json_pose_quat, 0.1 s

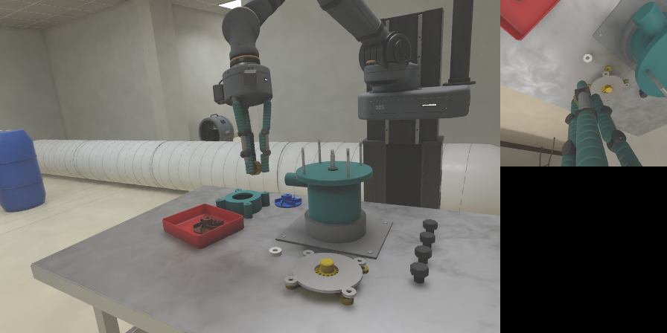R 654 -163 944, 24 17 -96, -96 19 -20, 22. Camera 1204 192 1104, -81 -54 -23, -54 84 -9
{"arm": {"position": [0.654, -0.163, 0.944], "rotation": [0.147, -0.636, 0.757, -0.012], "gripper": 0.022}}

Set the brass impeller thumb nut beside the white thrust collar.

{"arm": {"position": [0.668, -0.177, 0.901], "rotation": [0.217, -0.728, 0.648, -0.057], "gripper": 0.012}}
